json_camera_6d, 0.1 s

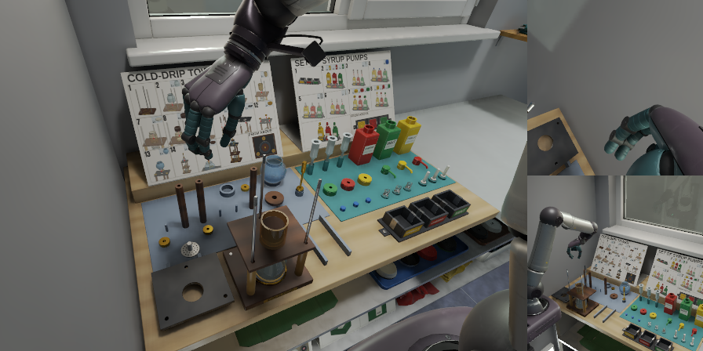R -81 -51 471, -18 73 66, -64 43 -64, 28, tips 15 25 124, 24 68 125, 7 69 125, -10 40 66, -21 39 60. Base. Camera 1383, 6 -78 -63
{"arm": {"position": [-0.081, -0.051, 0.471], "rotation": [0.747, 0.540, -0.388, -0.640, 0.426, -0.639], "gripper": 0.028, "thumb": [0.015, 0.025, 0.124], "index": [0.024, 0.068, 0.125], "middle": [0.007, 0.069, 0.125], "ring": [-0.010, 0.040, 0.066], "little": [-0.021, 0.039, 0.060]}, "base": [0.000, 0.000, 0.000]}

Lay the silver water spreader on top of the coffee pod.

{"arm": {"position": [-0.137, -0.040, 0.498], "rotation": [0.831, 0.475, -0.290, -0.523, 0.488, -0.699], "gripper": 0.029, "thumb": [0.015, 0.025, 0.124], "index": [0.024, 0.068, 0.125], "middle": [0.007, 0.069, 0.125], "ring": [-0.010, 0.040, 0.067], "little": [-0.021, 0.039, 0.059]}, "base": [0.000, 0.000, 0.000]}
